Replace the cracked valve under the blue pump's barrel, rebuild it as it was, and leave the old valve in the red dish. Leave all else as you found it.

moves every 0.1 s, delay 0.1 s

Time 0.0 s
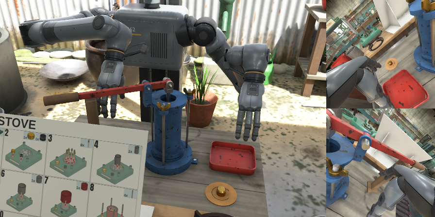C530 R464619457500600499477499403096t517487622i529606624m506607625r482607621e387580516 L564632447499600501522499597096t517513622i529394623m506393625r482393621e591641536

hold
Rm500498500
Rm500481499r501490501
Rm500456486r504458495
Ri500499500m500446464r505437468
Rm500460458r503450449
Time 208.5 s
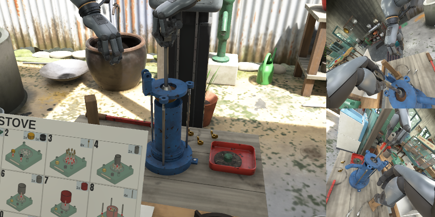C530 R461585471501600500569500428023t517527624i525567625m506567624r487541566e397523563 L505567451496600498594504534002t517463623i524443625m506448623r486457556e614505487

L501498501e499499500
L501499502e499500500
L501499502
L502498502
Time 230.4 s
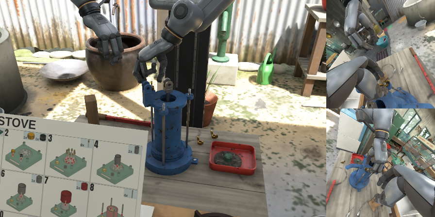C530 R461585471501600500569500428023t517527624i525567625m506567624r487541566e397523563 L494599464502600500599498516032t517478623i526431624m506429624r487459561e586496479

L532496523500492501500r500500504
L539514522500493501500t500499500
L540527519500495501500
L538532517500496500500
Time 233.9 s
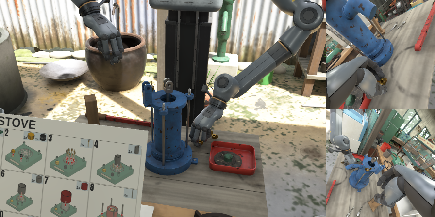C530 R461585471501600500569500428023t517527624i525567625m506567624r487541566e397523563 L537667474500600500570500571021t517472624i525434624m506434624r487460566e623564507

Lt500496500i500504500m500504500
Lt500496500i500504500m500504500
Lt500498500i500504500m500504500
Lt500499500i500501500m500499500
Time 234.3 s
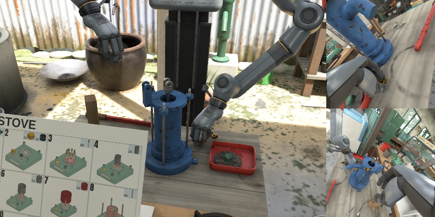C530 R461585471501600500569500428023t517527624i525567625m506567624r487541566e397523563 L537667474500600500570500571013t517468624i525438625m506439624r487460566e623564507

Lt501491498i500503499m500502499r500500499
Lt502483494i499507497m500506497r500500497
Lt503478491i499510496m500510495
Lt502480492i499511496r500500497
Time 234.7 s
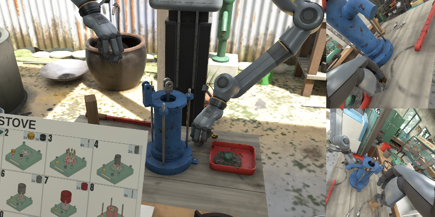C530 R461585471501600500569500428023t517527624i525567625m506567624r487541566e397523563 L538667474500600500570500571009t517465623i525439625m506439624r487460565e623564507

L500494500i499512496m500511496r500500497
L500484500t501484495i499510497m500509497r500500497
L502473496t501488496i499508498m500507498r500500497
L506463490t501487496m500507497r500500497
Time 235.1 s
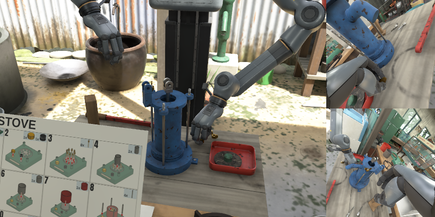C530 R461585471501600500569500428023t517527624i525567625m506567624r487541566e397523563 L537664474500600500570500571008t517464623i525440624m506440624r487460561e624562506

L510456484e513462489
L512454480501501500500t502485495i499508497r500499498e513457490
L512454478t502483494i499509497m500508497e512456493
L512452477500501500500t502485495i499508497m500507497r500499499e509455495
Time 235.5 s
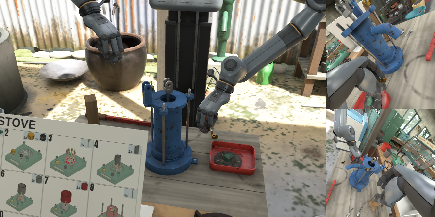C530 R461585471501600500569500428023t517527624i525567625m506567624r487541566e397523563 L541646468500600500570500571009t517465623i525440625m506440624r487459558e630547502

L508453477t502486495r500499499
L501453476500501500500t502485495r500499499
L492456476t502486495r500499499
L482457475500501499500
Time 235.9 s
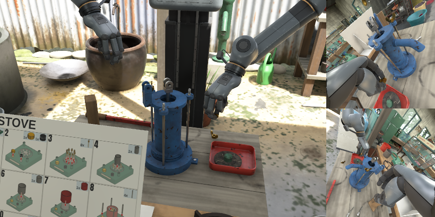C530 R461585471500600500569500428023t517527624i525567625m506567624r487541566e397523563 L544625457499600500571501570009t517465623i525440624m506440624r487458557e633529500

L473463477e479472479
L464468479e474479476
L458473480e469486475
L455478482500501500500t501485495
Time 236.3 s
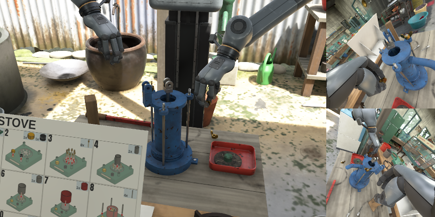C530 R461585471501600500569500428023t517527624i525567625m506567624r487541566e397523563 L533609447500600500572500570009t517465623i525440624m506440624r486457556e624517492

L454480483t501486495
L455481484t501485495
L459484486500500500500t502483494i499509497m500508496
L466487488t502481493i499510497m500509496
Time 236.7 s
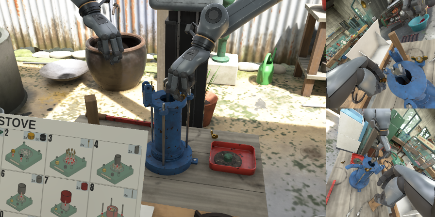C530 R461585471500600500569500428023t517527624i525567625m506567624r487541566e397523563 L513600439500600500572500569009t516465623i525440624m506440624r486457556e609513482

L476495491t502486495i499507497m500507497
L489506496e488504495
L498511499
hold
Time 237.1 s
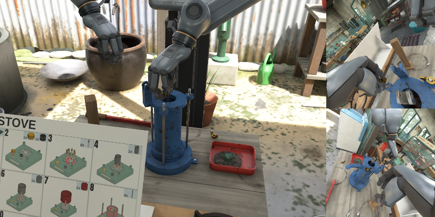C530 R461585471501600500569500428023t517527624i525567625m506567624r487541566e397523563 L502598436500600500572500569008t517465623i525440624m506440624r486457556e599513478

Lm500506497
hold
hold
hold
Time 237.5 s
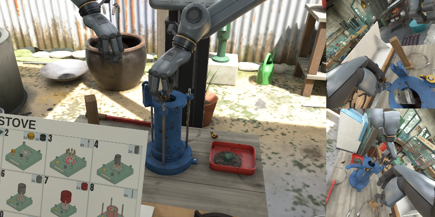C530 R461585471501600500569500428023t517527624i525567625m506567624r487541566e397523563 L502600435500600500572500569009t517465623i525440624m506440624r486457556e599514478

hold
L501501500
L502502500
L503503501
L502504501
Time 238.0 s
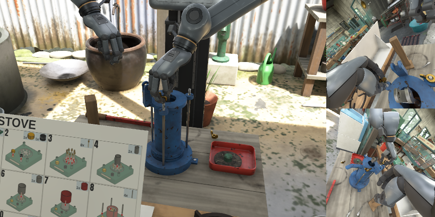C530 R461585471501600500569500428023t517527624i525567625m506567624r487541566e397523563 L503600435500600500572500569009t517465623i525440624m506440624r486457556e599514478

L501504500
L501504500
L500504500
L500505500t500487496
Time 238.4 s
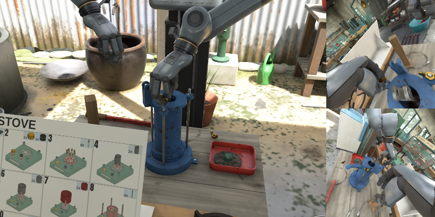C530 R461585471501600500569500428023t517527624i525567625m506567624r487541566e397523563 L503602435500600500572500569008t517465623i525440624m506440624r486457556e599516478

L500506500
L500505500
L500505500
L500505500
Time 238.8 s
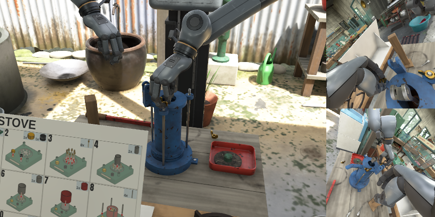C530 R461585471501600500569500428023t517527624i525567625m506567624r487541566e397523563 L503605435500600500572500569009t516465623i525440624m506440624r486457556e599517478

L500504500
hold
Lt502486495
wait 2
Lt501493498i500503499m500503499
L500499500t499500500i500501500m500501500
Lt500501500i500499500m500499500
Lt500501500i500499500m500498500
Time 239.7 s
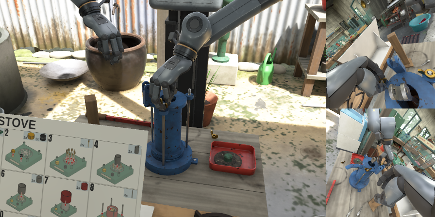C530 R461585471501600500569500428023t517527624i525567625m506567624r487541566e397523563 L503606435500600500572500569012t516467623i525439624m506439624r486457556e599519478

Lt500502500i500498500m500498500
L500497501t500502500i500497500m500497500
L500486501t500510500i501491500m500491500r500501504
L501474500t501509500r500501505
L503467501r500501505e506474505
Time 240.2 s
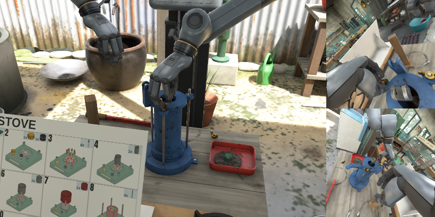C530 R461585471501600500569500428023t517527624i525567625m506567624r487541566e397523563 L503602435500600500572500569024t516473623i525432624m506432624r487458558e599517478

L507467504r500501505e509474507
L518478510r500501505e519482511
L530491516r500501504e529491515
L540499520e536496520
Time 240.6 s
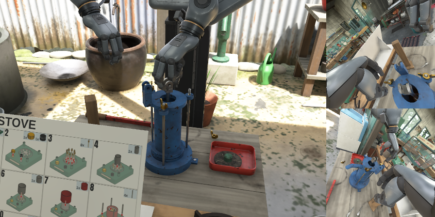C530 R461585471501600500569500428023t517527624i525567625m506567624r487541566e397523563 L509591438500600500572500569032t517477623i526429624m506429624r487459565e605508481

L545501523e539497525
L545505525e538500528
L542510526e537502530
L537519526e530508527
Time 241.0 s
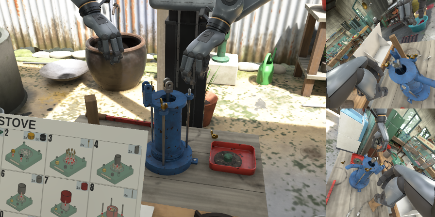C530 R461585471501600500569500428023t517527624i525567625m506567624r487541566e397523563 L528592448500600499572501569032t517477623i526429624m506429624r487460566e622506492

L532528526e525513523
L525537524e519520516
L518541522e511525509
L513545521e506527504
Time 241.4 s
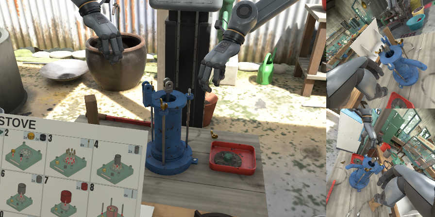C530 R461584471501600500569500428023t517527624i525567625m506567624r487541566e397523563 L541605459500600500572500569032t517477623i526429624m506429624r487460566e633512502

L510547520
L508546519
L509547519500500501500
L509547519
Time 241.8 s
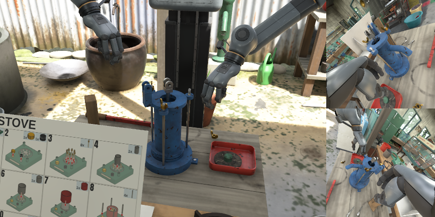C530 R461585471501600500569500428023t517527624i525567625m506567624r487541566e397523563 L545625468500600500573500569032t517477623i526429624m506429624r487460566e635525503

L509546520
L509545519e500531509
L509542517e499528509
L507537515
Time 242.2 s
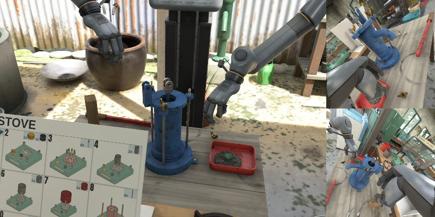C530 R461585471501600500569500428023t517527624i525567625m506567624r487541566e397523563 L550645477500600500573500569032t517477623i526429624m506429624r487460566e636540507

L506530513
L504522510
L503515507
L502508503
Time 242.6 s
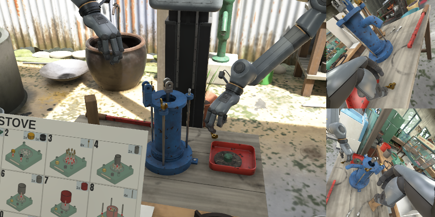C530 R461585471501600500569500428023t517527624i525567625m506567624r487541566e397523563 L552657482500600500573500569032t517477623i526429624m506429624r487460566e636550512

hold
hold
hold
L499502501499504500500
L499505503499508500500
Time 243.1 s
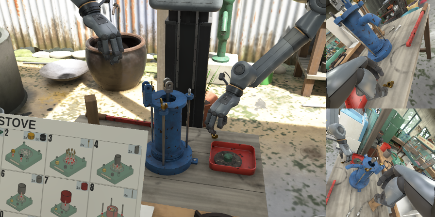C530 R461585471501600500569500428023t517527624i525567625m506567624r487541566e397523563 L552658483500600500573500569032t517477623i526429624m506429624r487460566e636551513

L500507503500510500500
L500508503500511500500
L500511503500510500500
L499512503500507500500
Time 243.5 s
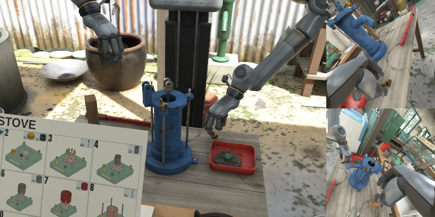C530 R461585471501600500569500428023t517527624i525567625m506567624r487541566e397523563 L552661484500600500582501558032t517477623i526429624m506429624r487460566e635553513

L499512502500504500500
L500511501
L501507500
hold
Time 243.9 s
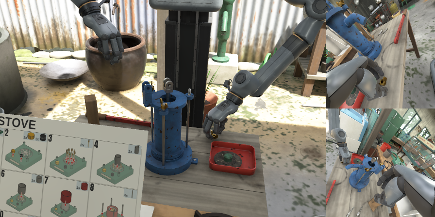C530 R461585471501600500569500428023t517527624i525567625m506567624r487541566e397523563 L552666485500600500586501552032t517477623i526429624m506429624r487460566e634557514

hold
L500500500t500498500i500501500m500502500
Lt500495500i500503500m500504500
hold
Lt500496500i500503500m500504500
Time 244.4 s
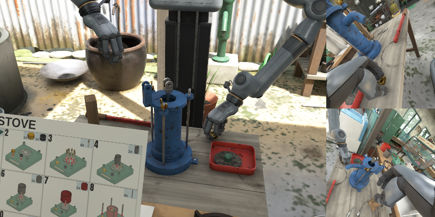C530 R461585471501600500569500428023t517527624i525567625m506567624r487541566e397523563 L552667485500600500586501552027t517474623i526431624m506431624r487460566e634558515

Lt500497500i500503500m500504500
Lt500497500i500503500m500504500
Lt500496500i500503500m500504500
Lt500496500i500503500m500504500
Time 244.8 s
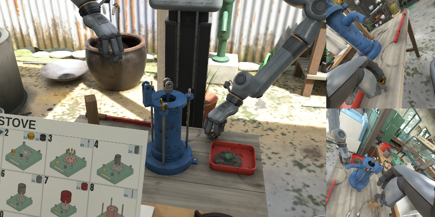C530 R461585471501600500569500428023t517527624i525567625m506567624r487541566e397523563 L552667485500600500586501552019t517471623i525434624m506436624r487460566e634557515

Lt500496500i500503500m500504500
Lt500496500i500503500m500504500
Lt500501500i500503500m500499500
Lt500501500i500504500m500499500
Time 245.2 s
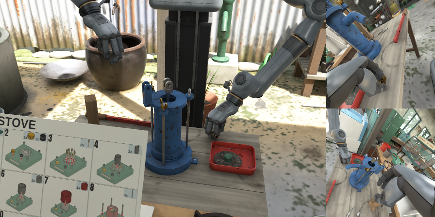C530 R461585471501600500569500428023t517527624i525567625m506567624r487541566e397523563 L552667485500600500586501552012t517468624i525438624m506440625r487460566e634557515

Lt500495499i500501500m500502499
Lt501486496i500503499m500507498r500500498
L500499500t502485496r500500497
L500491500t502486495i500506498m500507497r500500497
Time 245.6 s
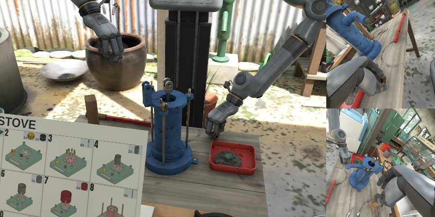C530 R461585471501600500569500428023t517527624i525567625m506567624r487541566e397523563 L552667485500600500586501552010t517466623i525438625m506440624r487460565e634557515

L499480500t501486496i499508498m500507497r500500497
L496468497500499500500i499508497m500508496r500500497e503470483
L493459494t500487496r500500497
L490454491500498499500t501485495i499508497r500500497
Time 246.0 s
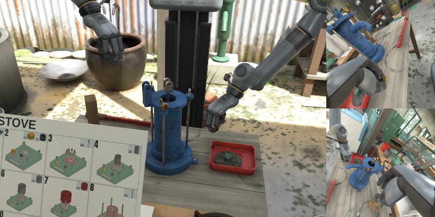C530 R461584471500600500569500428023t517527624i525567625m506567624r487541566e397523563 L551656484499600499585501553008t518465623i525439624m506441624r487460561e635550511

L489453491501497499500t501483494i499508497m500508497
L488451490501497500500t501482493i499509497m500509496r500499498
L488452490500498500500r500499498
L488452489500498500500t501482493i499510497e497463491
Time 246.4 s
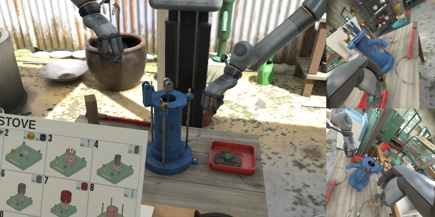C530 R461585471501600500569500428023t517527624i525567625m506567624r487541566e397523563 L546635479500600500583500556008t517464623i525439624m506441624r487459558e635534504

L488452489500498500500t501482493r500499499
L487452489500498500500
L486452489500497500500
L483456486500496499500
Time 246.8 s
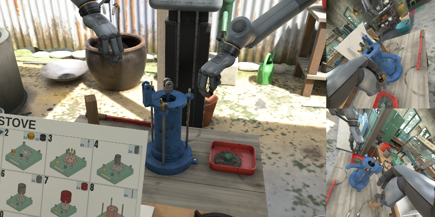C530 R461585471501600500569500428023t517527624i525567625m506567624r487541566e397523563 L540614474499600500581501559008t517464623i525438624m506441624r487458557e634519502

L479460481500495499500e483473487
L473469477500495500500e478478481
L471478474500494500500
L473486476500494500500
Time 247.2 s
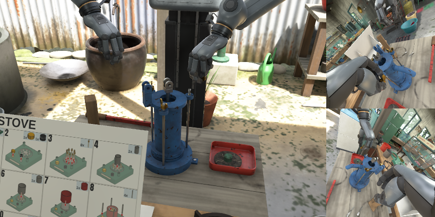C530 R461585471501600500569500428023t517527624i525567625m506567624r487541566e397523563 L530599465500600500576500565008t517464623i525438624m506441624r487458557e628507497

L478492481500496500500
L487502489
L496509496499499500500
L500508500
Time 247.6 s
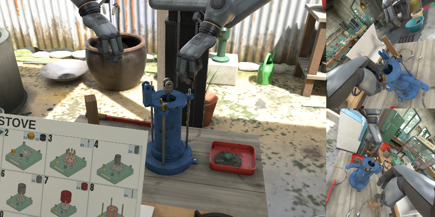C530 R461585471501600500569500428023t517527624i525567625m506567624r487541566e397523563 L522598459501600500573499568008t517464623i525438624m506441624r487458557e619506490

hold
L500500500500500501500
hold
hold
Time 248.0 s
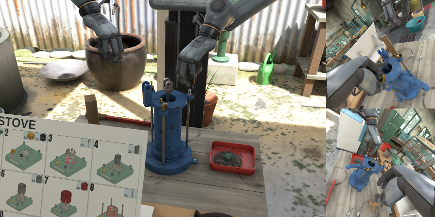C530 R461585471501600500569500428023t517527624i525567625m506567624r487541566e397523563 L522599459500600500573500569008t517464623i525438624m506441624r487458557e619508489

hold
L501500500
L502502500
L502503500
L503504500499500499500
L503504500t500482493i499511496r500499500
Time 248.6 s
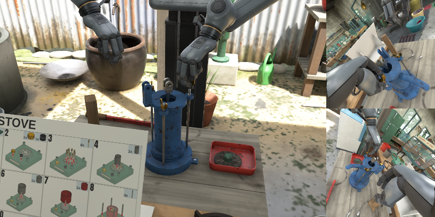C530 R461585471501600500569500428023t517527624i525567625m506567624r487541566e397523563 L523600458500600500573500569008t517464623i525438624m506441624r487458557e619508490

L501504500
L500503500
L500503500
L500504500
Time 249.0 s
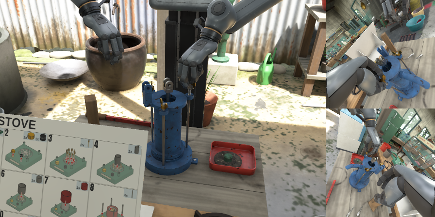C530 R461585471501600500569500428023t517527624i525567625m506567624r487541566e397523563 L523601458501600499573500569008t517464623i525439624m506441624r486457557e619510489

L500505500
L500505500
L500505500
L500505500
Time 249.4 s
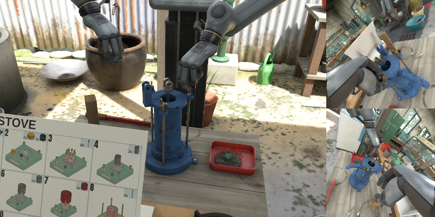C530 R461585471501600500569500428023t517527624i525567625m506567624r487541566e397523563 L524603458501600499573500569008t517464623i525439624m506441624r486457557e619511489

L500505500
L500504500
hold
L500501500
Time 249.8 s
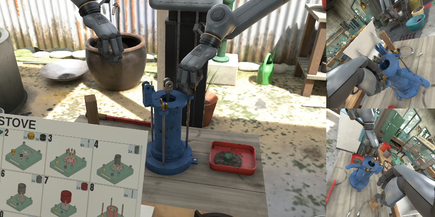C530 R461585471501600500569500428023t517527624i525567625m506567624r487541566e397523563 L524605458501600499573500569008t516464623i525439624m506441624r486457557e619513488

L500500500
hold
Lt501486495i499508497m500507497
Lt500495499i500503499m500503499
L500499500t500501500i500499500m500499500
Lt500501500i500499500
Lt500501500i500498500m500498500
Lt500502500i500498500m500498500
L500497500t500506500i501494500m500493500r500501501
L500486500t500512500i501489500m500488500r500501505e502488503
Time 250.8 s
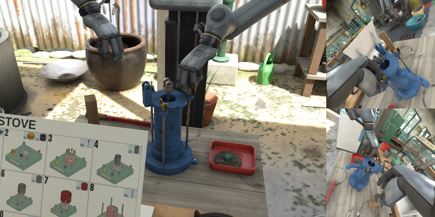C530 R461585471501600500569500428023t517527624i525567625m506567624r487541566e397523563 L523605458501600499573500569014t516467624i525436624m506439624r486457557e619513488

L500474501t500513500i501489500m500488500r500503506e503478506
L500468501i501494500r500502507e503475508
L500469501r500501505e503477509
L500475501e502481508
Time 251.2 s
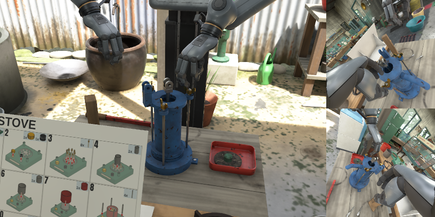C530 R461585471501600500569500428023t517527624i525567625m506567624r487541566e397523563 L523596458500600499573501569039t516480624i526425624m506426624r487460563e620505491

L500482500
L500490500r500500501
hold
L500500500
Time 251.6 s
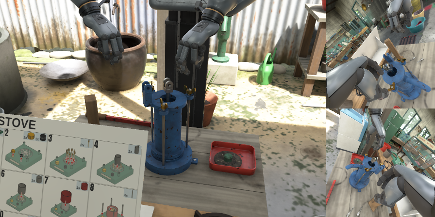C530 R461585471501600500569500428023t517527624i525567625m506567624r487541566e397523563 L523588458500600499573501569041t516482624i526425624m506425624r487460566e621499493

hold
Lt501500500i500499501
Lt515494501i501489501m500495502r500500501
Lt541473493i503467496m500479503r500501515
Lt551452478i506446481m500446494r499474546
Lt535438461i505452476m500442485r494424545
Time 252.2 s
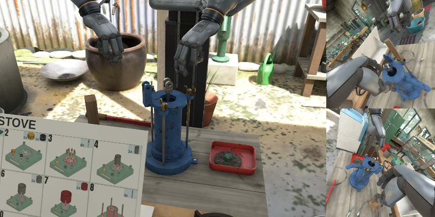C530 R461585471501600500569500428023t517527624i525567625m506567624r487541566e397523563 L523588458500600499573500569045t547467622i528401623m506410628r487462578e621499493

Lt500439457i503473483m500455480r492404515
Lt484460472i501489491r493424482
Lt490487491i501494494m500490491r497473486
Lt499502503i499507507m500501501r499494495
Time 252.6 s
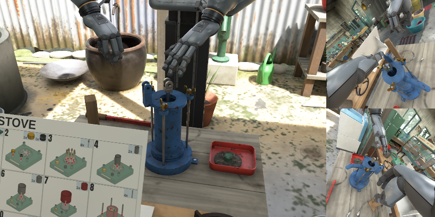C530 R461585471501600500569500428023t517527624i525567625m506567624r487541566e397523563 L523588458500600499573500569025t563400576i533362602m506354608r479362603e621499493

Lt497514510i496536524m500537517r502519511
Lt487526512i493569527m500586505r506568512
Lt475538506i492577513m500591469r508592479
Lt468542496i495551501m500558451r505570455
